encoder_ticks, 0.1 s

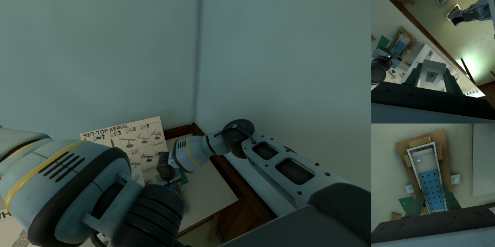R joints 93 10 -121 78 88 -58 66, 461 -56 33, 1 -2 -100, -9 100 -2, 48. L joints 112 5 -96 134 -89 96 -15, 232 34 274, 22 19 -96, -62 79 1, 51. Torso joints 504. Base. Camera 116 -27 667, 79 -25 -56, -31 -95 0
3112,2164,673,2939,3045,1389,2798,48,3323,2109,961,3569,1040,3138,1881,51,504,0,0,2048

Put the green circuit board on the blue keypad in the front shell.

3134,2185,691,2947,3062,1368,2774,45,3323,2108,961,3568,1040,3139,1881,41,504,0,0,2048
